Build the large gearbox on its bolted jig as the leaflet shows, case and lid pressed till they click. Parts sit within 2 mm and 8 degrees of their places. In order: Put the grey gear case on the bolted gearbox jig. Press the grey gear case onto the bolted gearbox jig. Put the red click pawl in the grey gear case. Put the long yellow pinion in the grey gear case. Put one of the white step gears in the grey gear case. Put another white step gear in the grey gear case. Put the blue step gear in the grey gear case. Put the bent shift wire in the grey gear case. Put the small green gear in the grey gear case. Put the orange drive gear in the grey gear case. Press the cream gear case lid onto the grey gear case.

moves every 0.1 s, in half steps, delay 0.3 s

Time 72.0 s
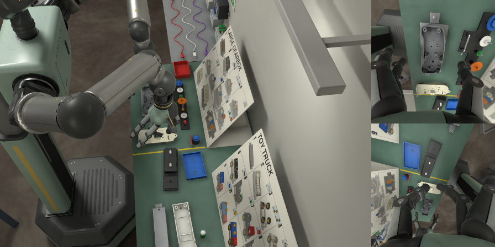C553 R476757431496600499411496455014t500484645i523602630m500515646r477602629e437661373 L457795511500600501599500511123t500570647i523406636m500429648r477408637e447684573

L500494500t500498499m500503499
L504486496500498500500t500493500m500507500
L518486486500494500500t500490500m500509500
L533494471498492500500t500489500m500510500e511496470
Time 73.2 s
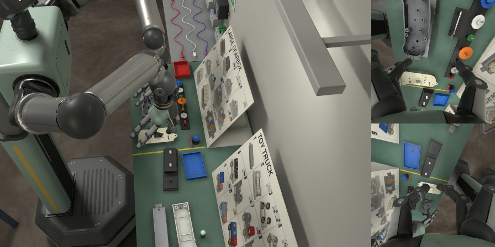C553 R476757431496600499411496455014t500484645i523602630m500515646r477602629e437661373 L473794498497600499597503524088t500556646i523398629m500451647r477398629e453686559

L547504461500488500500t500491496m500510489
L547504461498488500500t500491493m500510493
L543504465498490500500t500491490m500510497
L535506471498490500500t500491487m500510499
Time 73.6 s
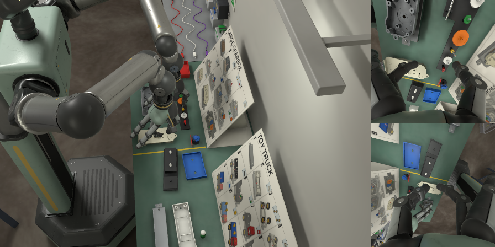C553 R476757431496600499411496455014t500484645i523602630m500515646r477602629e437661373 L484795489495600499594505533065t500548645i523398629m500466635r477398629e456690548

L521512481t500490490m500510500
L510518494500498500500t500491493m500505500
L500524500t500492497m500505500
L498524502t500494500m500504500
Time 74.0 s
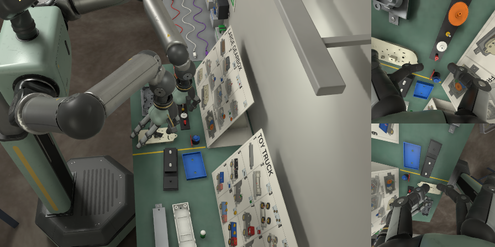C553 R476757430496600499411496455014t500484645i523602630m500515646r477602629e437661373 L493797481494600497591507540041t500536633i523398629m500477631r477398629e458694539

L498522502t500494501
L498520502t500494501
L498516502t500495500
Lt500495500
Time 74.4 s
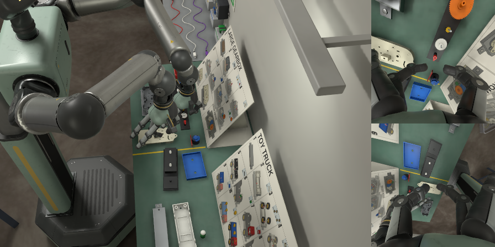C553 R476757431496600499411496455014t500484645i523602630m500515646r477602629e437661373 L494802481494600498591507540026t500527628i523398629m500483631r477398629e459697538

Lt500495500
Lt500495500
Lt500497498i500501501m500505497r500501501
Lt500499499i500500501m500499500r500499500
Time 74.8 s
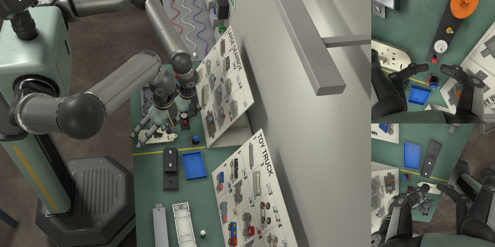C553 R476757431496600499411496455014t500484645i523602630m500515646r477602629e437661373 L494805481494600498591507540019t500521629i523398629m500485631r477398629e459699538

Lt500499500m500499501
Lm500498501
hold
hold
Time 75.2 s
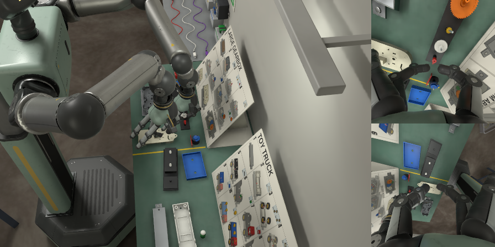C553 R476757431496600499411496455014t500484645i523602630m500515646r477602629e437661373 L494805481494600497591507540014t500518628i523397629m500486630r477397629e459699538

L496500502500492500500e500500498
L496504502500482500500e500502502
L498508502500470500500
L498512502500464500500
L498516502500474500500
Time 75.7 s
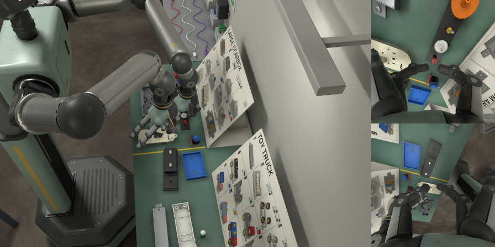C553 R476757431496600499411496455014t500484645i523602630m500515646r477602629e437661373 L494805481494600497589507544015t500518629i523398629m500485630r477397629e459699538

L498518502500488500500t500498500m500501501
L496510502t500494500m500505501
L496504502m500505500
Lm500506500
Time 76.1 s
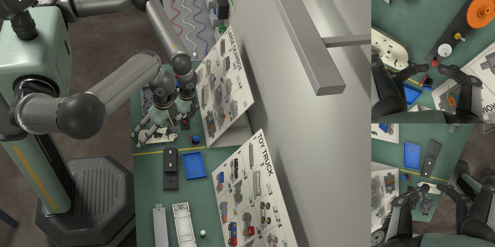C553 R476757431496600499411496455014t500484645i523602630m500515646r477602629e437661373 L494808481494600496579507561015t500518629i523398629m500485630r477397629e459703539

Lt500496500m500506500
Lt500501500m500505500
Lt500500499m500501499
Li500502502m500502497r500502502
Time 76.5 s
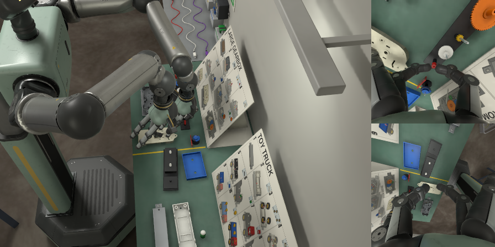C553 R476757431496600499411496455014t500484645i523602630m500515646r477602629e437661373 L494810481494600496578507562005t500513629i523398629m500490631r477397629e459703539

Lt500497498i500503503m500502498r500503503
hold
Lr500503502
Lt500498499
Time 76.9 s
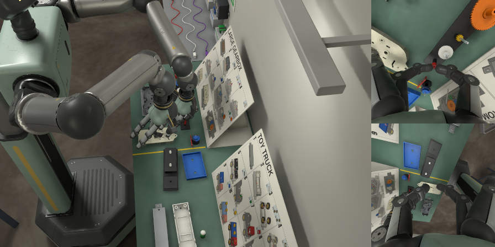C553 R476757431496600499411496455014t500484645i523602630m500515646r477602629e437661373 L494810481494600496578507562004t500513629i523398630m500492630r477398630e459703539

Li500501501r500501501
L498496502r500503502
L498490502
L498482502
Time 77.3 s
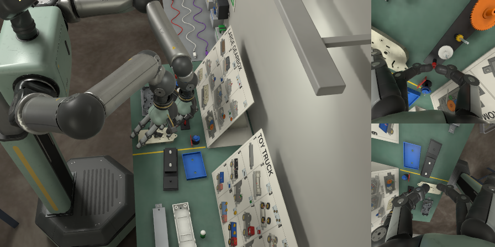C553 R476757431496600499411496455014t500484645i523602630m500515646r477602629e437661373 L494810481494600496578507562004t500513629i523401632m500492631r477402633e459703539

L498472500
L494462502
L482448516500502500500
L467442533500506500500
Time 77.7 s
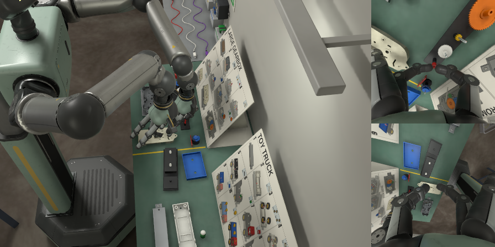C553 R476757431496600499411496455014t500484645i523602630m500515646r477602629e437661373 L494807481494600496578507562004t500513629i523401633m500492631r477405635e459701539

L446460556498510500500
L428486572498514502500
L420498578500516502500e476482587
L420500578500516502500e472484579
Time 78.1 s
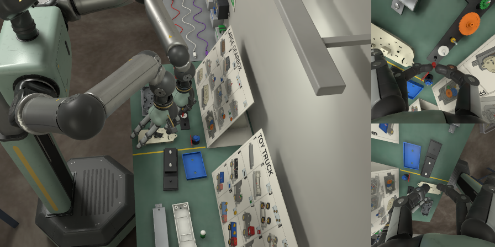C553 R476757430496600499411496455014t500484645i523602630m500515646r477602629e437661373 L489797485495600496580506559004t500513629i523401633m500492631r477405635e457694550

L420500576500516502500
L424502574500514502500
L442512558500510500500
L461526537500508502500
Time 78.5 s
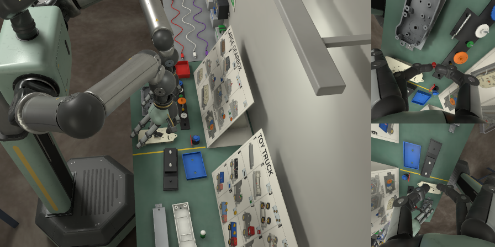C553 R476757431496600499411496455014t500484645i523602630m500515646r477602629e437662373 L472796502494600496586507550004t500513629i523401633m500492631r477405635e450691569

L480530517
L494528504
L498516500
L498504500
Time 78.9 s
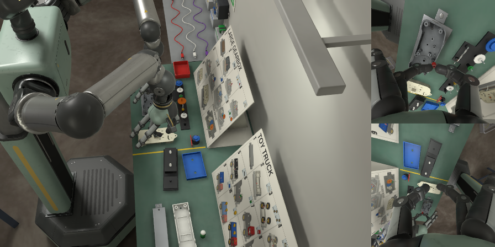C553 R476757431496600499411496455014t500484645i523602630m500515646r477602629e437661373 L461800513493600496590508543004t500513629i523401633m500492631r477405635e447693578

hold
hold
hold
hold
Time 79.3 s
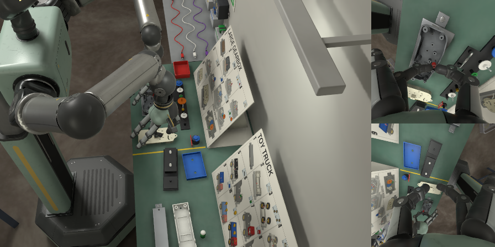C553 R476757431496600499411496455014t500484645i523602630m500515646r477602629e437661373 L461803513492600497590508543004t500513629i523401633m500492631r477405635e447695577

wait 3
L498504502
L500508504
L500508502
L500506500
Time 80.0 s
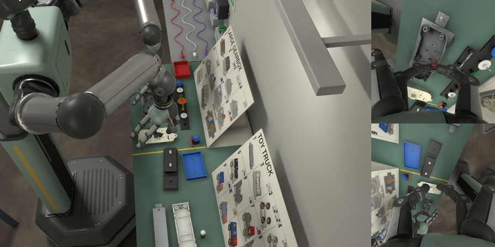C553 R476757431496600499411496455014t500484645i523602630m500515646r477602629e437661373 L461803513492600497590508543004t500513629i523401633m500492631r477405635e447695577

hold
L498502500
L498502500
L498502500
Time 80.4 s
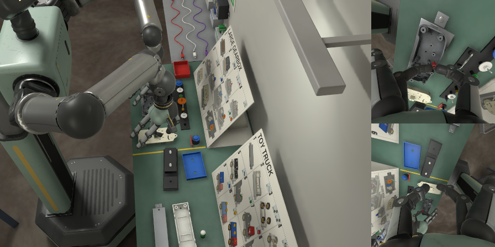C553 R476757431496600499411496455014t500484645i523602630m500515646r477602629e437661373 L461805513492600497590508543004t500513629i523401633m500492631r477405635e448696577

L498502500
hold
hold
hold
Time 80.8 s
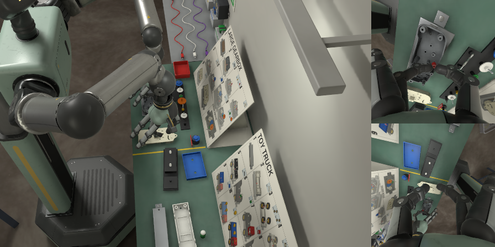C553 R476757431496600499411496455014t500484645i523602630m500515646r477602629e437661373 L461806513492600497590508543004t500513629i523401633m500492631r477405635e448696577

hold
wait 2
L498502500
Lm500502499
L498502502t500499500m500501500
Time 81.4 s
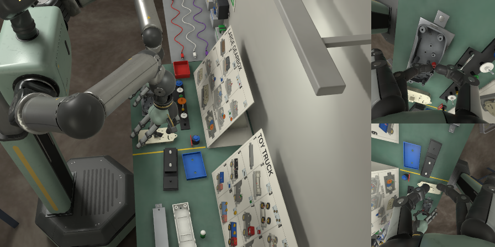C553 R476757431496600499411496455014t500484645i523602630m500515646r477602629e437661373 L461806513492600497590508543004t500513629i523401633m500492631r477405635e448696577

Lt500501500m500499500
hold
Lt500502500m500498500
Lt500502500m500498500
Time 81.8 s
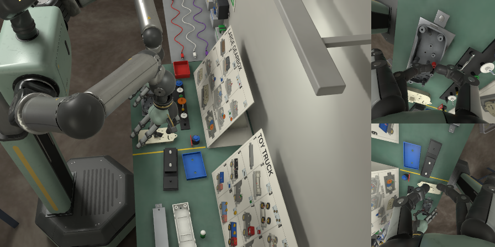C553 R476757431496600499411496455014t500484645i523602630m500515646r477602629e437661373 L461806513492600497590508543004t500513629i523401633m500492631r477405635e448697577

Lt500504500m500496500
Lt500503500m500494501
Lt500502500m500494501
Lm500494501
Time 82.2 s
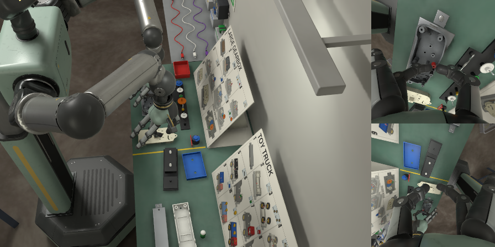C553 R476757431496600499411496455014t500484645i523602630m500515646r477602629e437661373 L462806513492600497590509543007t500515629i523401633m500491630r477405635e448697577

Lm500494502
hold
Lm500495502
hold
hold
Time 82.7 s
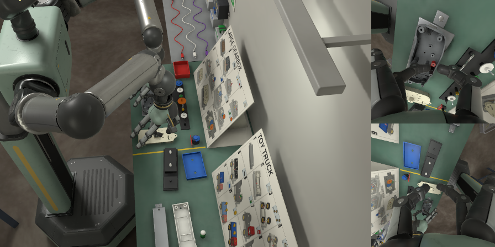C553 R476757431496600499411496455014t500484645i523602630m500515646r477602629e437661373 L462806514492600497590509543013t500517629i523401633m500486630r477405635e448697577

hold
L496488500m500497502
L500472498500500498500m500497502e496478498
L516456490500496498500i500499499m500499500r500498498e498468490
L535452479502492498500i500497498m500501499r500495496
L561468466502488498500i500497497m500502499r500494496
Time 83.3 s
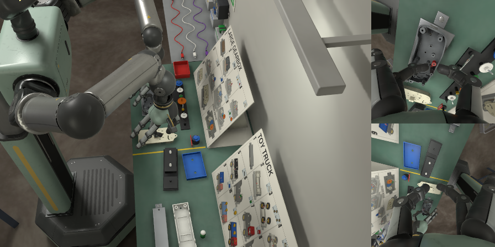C553 R476757431496600499411496455014t500484645i523602630m500515646r477602629e437661373 L462804513492600497590508543016t500517629i523401633m500483632r477405635e447695577

L585488456502482498500
L595498449500480498500i500497498r500497498
L591502451500480498500
L573520462502484496500
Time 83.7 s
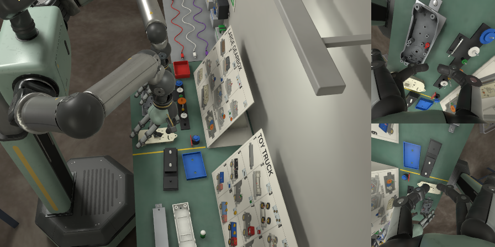C553 R476757431496600499411496455014t500484645i523602630m500515646r477602629e437661373 L475797507494600497585507551015t500517629i523399631m500485631r477399630e451691569

L547538475502490496500
L522540489i500499499e513526468
L506532498i500498498
L498518502
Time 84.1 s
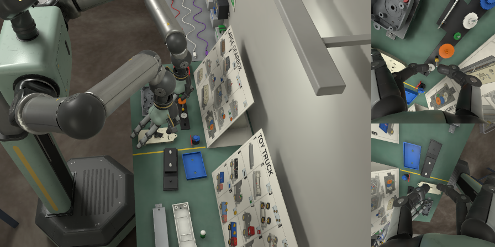C553 R476757430496600499411496455014t500484645i523602630m500515646r477602629e437661373 L491802498495600498579505561015t500517629i523399631m500485631r477398629e456697556

hold
hold
hold
hold
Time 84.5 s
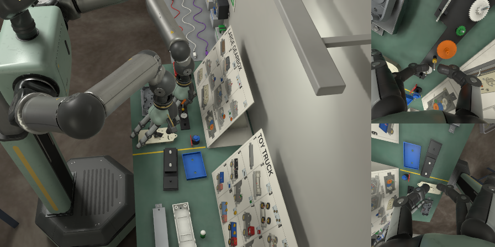C553 R476757431496600499411496455014t500484645i523602630m500515646r477602629e437661373 L492806497496600497579505561015t500517629i523399631m500485631r477398629e457699554

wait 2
L498508502
L498516502
L498520502
L498516502
L498508502
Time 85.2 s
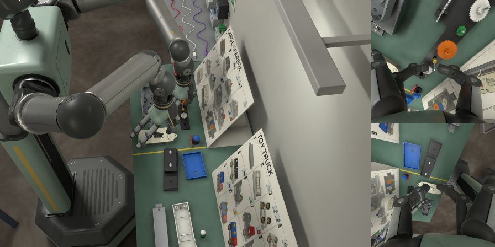C553 R476757431496600499411496455014t500484645i523602630m500515646r477602629e437661373 L492807498496600497579505561015t500517629i523399631m500485631r477398629e457700554

hold
hold
Lt500496500i500498498m500504500
Lt500495500m500505500
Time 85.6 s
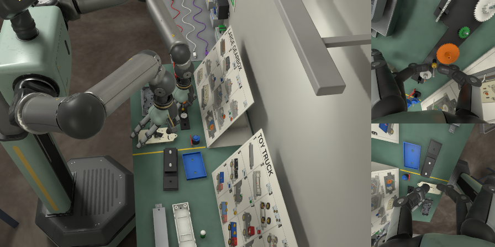C553 R476757431496600499411496455014t500484645i523602630m500515646r477602629e437661373 L492810498496600497579505561015t500517629i523399631m500485631r477398629e458702554

Lm500505500
Lt500495500m500506500
Lm500506500
Lt500501499m500506499
L496500500t500500498i500498498m500501498r500501501
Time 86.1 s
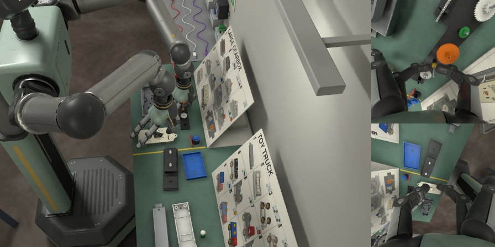C553 R476757431496600499411496455014t500484645i523602630m500515646r477602629e437661373 L492810498496600497579505561007t500514629i523400631m500489631r477398629e458702554

Lt500500498i500499499r500502501
Li500500499r500502502
hold
Lt500499500i500499499m500501500r500503502
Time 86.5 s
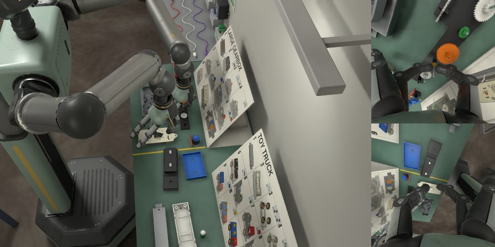C553 R476757431496600499411496455014t500484645i523602630m500515646r477602629e437661373 L492810498496600497579505561003t500513629i523400632m500493631r477398630e458702554

Lr500501501
Lr500501501
L498496502r500502501
L498490502r500501500
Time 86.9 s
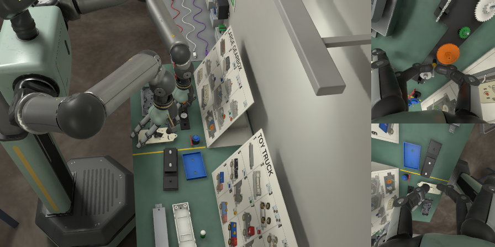C553 R476757431496600499411496455014t500484645i523602630m500515646r477602629e437661373 L492811498496600497579505561003t500513629i523404635m500492630r477401632e458702554

L498480500
L498472500r500500501
L494456502r500501501
L490438506
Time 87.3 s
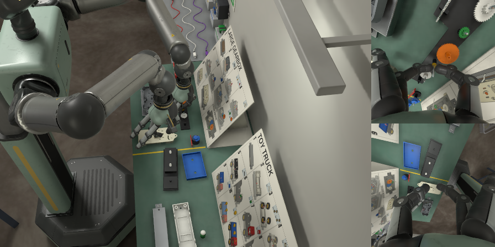C553 R476757431496600499411496455014t500484645i523602630m500515646r477602629e437661373 L492809498496600497579505561003t500513629i523403634m500492630r477403633e457701554

L470440517500502500500
L437462530500508500500e479468549
L415482542500512500500e474476563
L407494547500512502500e474486563
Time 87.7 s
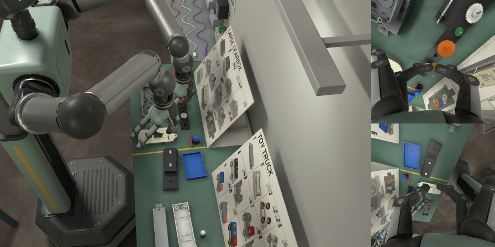C553 R476757431496600499411496455014t500484645i523602630m500515646r477602629e437661373 L490799498496600497579505561003t500513629i523403634m500492630r477403634e455694558

L409500545500512502500e474494561
L409500545500512500500e472496557
L413504542500512500500e473500551
L425510536500510502500e479506541
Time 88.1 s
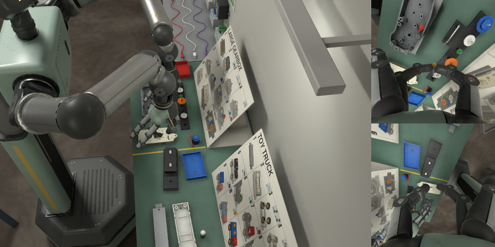C553 R476757431496600499411496455014t500484645i523602630m500515646r477602629e437661373 L473795507496600498584505555003t500513629i523403634m500492630r477403634e449690572

L449520523500506502500e491514524
L476532511e502522508
L494536502
L500530500
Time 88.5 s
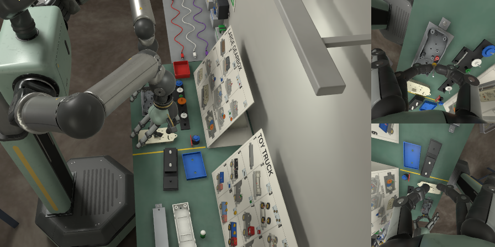C553 R476757431496600499411496455014t500484645i523602630m500515646r477602629e437661373 L456797515496600498588505548003t500513629i523403634m500492630r477403634e444691581

L500518500
hold
hold
L498498500
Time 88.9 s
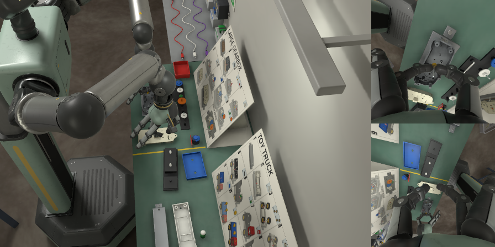C553 R476757431496600499411496455014t500484645i523602630m500515646r477602629e437661373 L454804516495600498588505547003t500513629i523403634m500492630r477403634e446695580

hold
hold
hold
hold
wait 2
